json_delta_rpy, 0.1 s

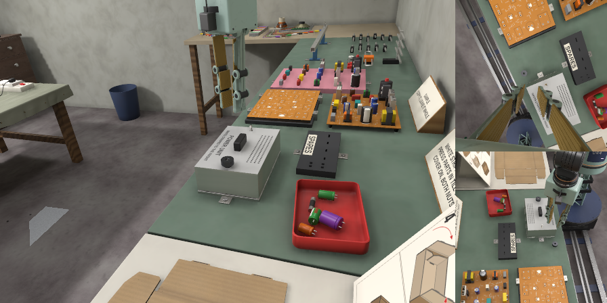R 724 -401 139, -2 0 -100, -53 -85 1, 38. Camera -7 -659 417, 82 32 -48, 32 -94 -9

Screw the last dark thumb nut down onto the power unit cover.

{"arm": {"position": {"x": 11.9, "y": 2.5, "z": -9.9}, "rotation": {"roll": 0.0, "pitch": 0.0, "yaw": 3.3}}}
